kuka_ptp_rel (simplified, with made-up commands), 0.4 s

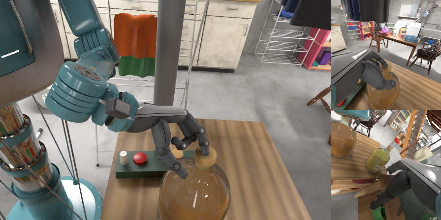R joints 50 40 -61 136 29 -103 72, 383 -140 335, 0 0 -100, 100 0 0, 96, tips 15 -12 123, 21 106 124, 4 106 125. L joints 36 -1 -41 82 -36 -100 133, 576 143 304, 73 1 -69, -1 -100 -2, 29, tips 15 -16 124, 19 -79 125, 6 -43 74. Torso joints 475. Base. Camera 682 -91 622, -46 61 -64, 76 65 7

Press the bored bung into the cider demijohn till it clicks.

L: PTP_REL {A1 -0.51, A2 0.37, A3 0.10, A4 -0.19, A5 0.00, A6 0.73, A7 0.39}
L: GRIP(28.9)
L: SET_index({index_x -2.3, index_y 0.5, index_z 0.2})
